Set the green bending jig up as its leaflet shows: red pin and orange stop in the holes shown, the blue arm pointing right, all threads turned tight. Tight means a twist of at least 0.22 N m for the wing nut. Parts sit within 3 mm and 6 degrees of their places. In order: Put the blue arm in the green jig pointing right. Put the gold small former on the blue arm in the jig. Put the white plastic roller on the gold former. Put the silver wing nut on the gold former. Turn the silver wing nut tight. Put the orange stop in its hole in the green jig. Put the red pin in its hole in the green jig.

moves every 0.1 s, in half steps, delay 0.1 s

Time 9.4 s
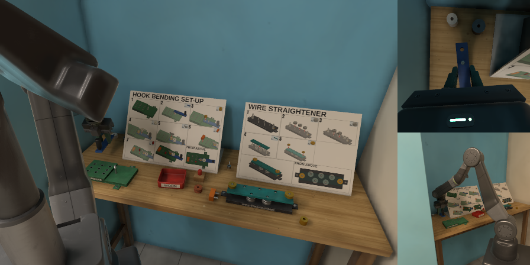C530 R406651481500595531600499501027e419546386

R545462441492444497500
R545472443494442497500
R545478443497442494500
R545480443499444494500
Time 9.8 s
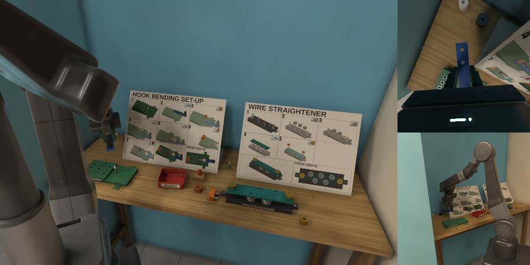C530 R416644469491596526590497543027e427541374

R545482443498444496500
R543486444498444498500
R543488442498444502500
R544492439498444504500
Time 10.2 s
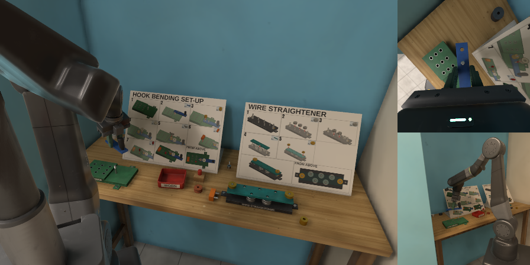C530 R424642458483596520568497573027e431539367

R546504437501444508500
R544514439501448510500
R538528452501458508500
R525538467501470506500
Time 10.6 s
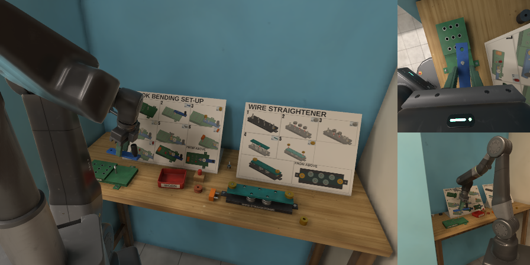C530 R434644445470595512534499594027e435538361

R512538481500484504500
R505530491
R504514496
hold
